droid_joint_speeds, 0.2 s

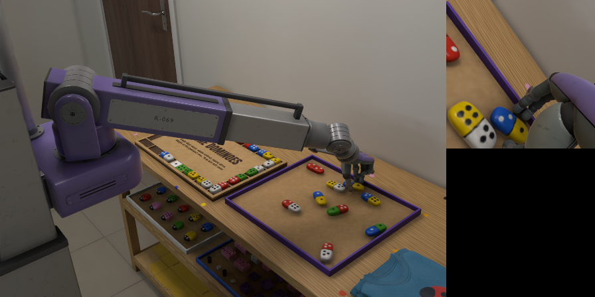R joints 28 73 189 29 -44 -61, 725 -281 29, 3 -12 -99, 97 25 0, 37, tips 15 22 121, 24 74 123, 6 74 123, -8 31 78, -19 33 70. Torso joints 688. Base. Camera -303 -1089 883, 50 72 -49, 80 -60 -6

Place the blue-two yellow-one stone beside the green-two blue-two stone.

[0.03, -0.01, 0.021, 0.16, -0.13, -0.35, 0.59, 0.000, 0.000, 0.000, 0.000, 0.000, 0.000, 0.000, 0.000, 0.000, 0.000, 0.000, 0.000, 0.000, 0.000, 0.000, 0.000, 0.000, 0.000, 0.00]
